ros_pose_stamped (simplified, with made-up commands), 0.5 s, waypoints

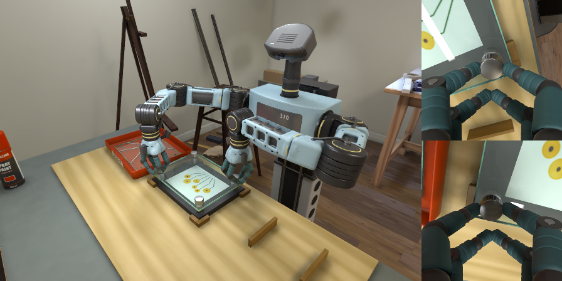R 516 -233 83, 0 0 -100, -27 96 0, 21, tips 18 -19 131, 19 18 131, -19 6 127, -19 -5 127. L 337 13 84, 0 0 -100, -93 37 0, 21, tips 19 19 130, 19 -19 131, -19 -6 126, -19 5 126. Base. Camera 871 495 613, -58 -67 -47, -75 66 -2
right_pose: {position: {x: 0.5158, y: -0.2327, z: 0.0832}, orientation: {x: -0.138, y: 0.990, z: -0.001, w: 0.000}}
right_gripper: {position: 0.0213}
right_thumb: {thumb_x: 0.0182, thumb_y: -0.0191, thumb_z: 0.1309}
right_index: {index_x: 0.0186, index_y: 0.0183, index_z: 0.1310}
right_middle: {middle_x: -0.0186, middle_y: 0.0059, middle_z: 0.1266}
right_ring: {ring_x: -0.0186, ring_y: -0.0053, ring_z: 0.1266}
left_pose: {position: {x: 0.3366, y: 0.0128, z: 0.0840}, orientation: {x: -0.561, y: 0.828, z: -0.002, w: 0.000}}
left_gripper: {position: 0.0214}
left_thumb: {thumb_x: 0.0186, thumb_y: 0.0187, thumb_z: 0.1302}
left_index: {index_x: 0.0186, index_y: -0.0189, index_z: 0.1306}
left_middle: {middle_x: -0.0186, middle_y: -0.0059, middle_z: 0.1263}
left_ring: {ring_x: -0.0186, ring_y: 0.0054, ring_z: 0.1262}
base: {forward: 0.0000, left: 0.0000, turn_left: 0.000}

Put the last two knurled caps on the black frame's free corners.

right_pose: {position: {x: 0.5135, y: -0.2487, z: 0.0823}, orientation: {x: 0.307, y: 0.952, z: -0.004, w: -0.001}}
right_gripper: {position: 0.0066}
right_thumb: {thumb_x: 0.0183, thumb_y: -0.0015, thumb_z: 0.1246}
right_index: {index_x: 0.0186, index_y: -0.0097, index_z: 0.1178}
right_middle: {middle_x: -0.0186, middle_y: -0.0058, middle_z: 0.1207}
right_ring: {ring_x: -0.0186, ring_y: 0.0062, ring_z: 0.1206}
left_pose: {position: {x: 0.3483, y: 0.0015, z: 0.0836}, orientation: {x: -0.148, y: 0.989, z: -0.002, w: 0.003}}
left_gripper: {position: 0.0069}
left_thumb: {thumb_x: 0.0186, thumb_y: 0.0021, thumb_z: 0.1241}
left_index: {index_x: 0.0186, index_y: 0.0070, index_z: 0.1193}
left_middle: {middle_x: -0.0186, middle_y: 0.0046, middle_z: 0.1210}
left_ring: {ring_x: -0.0186, ring_y: -0.0050, ring_z: 0.1209}
